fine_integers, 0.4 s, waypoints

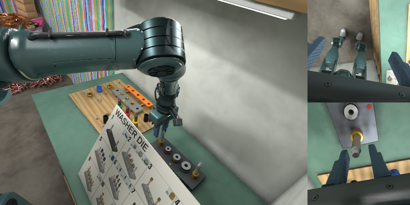R 165 -648 86, 1 -1 -100, -43 90 -1, 34. L 456 -15 438, 0 0 -100, 0 -100 0, 110. Base. Camera -308 -421 637, 74 -28 -62, -26 -96 12
16469,-64843,8564,-6985,30586,-138,3373,45641,-1492,43836,31411,21,-3,11000,0,0,0

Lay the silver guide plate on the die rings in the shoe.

29080,-58282,12461,-6991,30595,-102,6773,45701,-1499,43811,31410,22,-9,11000,8,-3,2
